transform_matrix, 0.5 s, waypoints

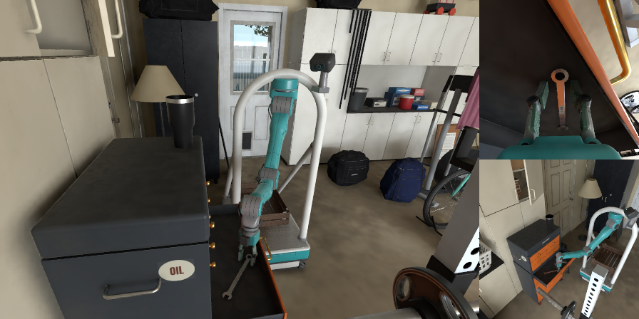R 954 -327 796, 9 -7 -99, 59 81 0, 40. Camera 1651 -492 1540, -90 17 -40, 17 98 2
matrix: -0.803 0.588 0.095 0.954 0.584 0.809 -0.069 -0.327 -0.117 0.000 -0.993 0.796; gripper: 0.040

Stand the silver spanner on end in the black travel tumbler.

matrix: -0.803 0.588 0.094 0.954 0.584 0.809 -0.069 -0.327 -0.117 0.000 -0.993 0.796; gripper: 0.000
